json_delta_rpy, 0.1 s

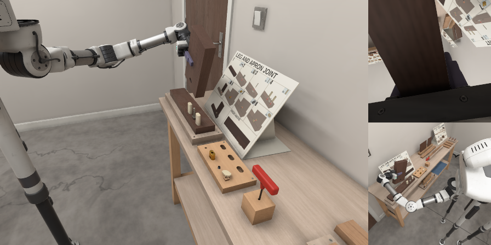R 776 -208 255, -38 -84 -38, 91 -41 0, 40. Base. Camera 143 -834 507, 57 64 -52, 74 -67 -2

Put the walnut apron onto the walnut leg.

{"arm": {"position": {"x": -14.1, "y": -10.8, "z": 0.1}, "rotation": {"roll": -3.5, "pitch": 1.6, "yaw": -0.2}, "grip": 0.26}}
